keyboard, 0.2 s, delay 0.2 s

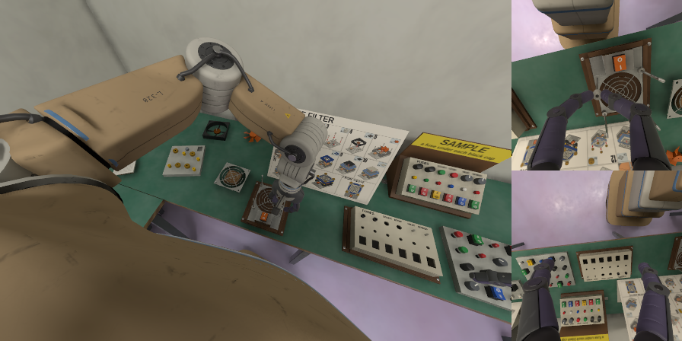R 440 334 -19, 0 100 0, -88 0 47, 126, tips 0 -74 146, 0 74 147. L 89 541 228, 0 100 0, -88 0 48, 9, tips 0 14 146, 0 -12 147. Base. Head 28 55. Camera 646, 0 82 57, 100 0 0

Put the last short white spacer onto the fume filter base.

L> x9
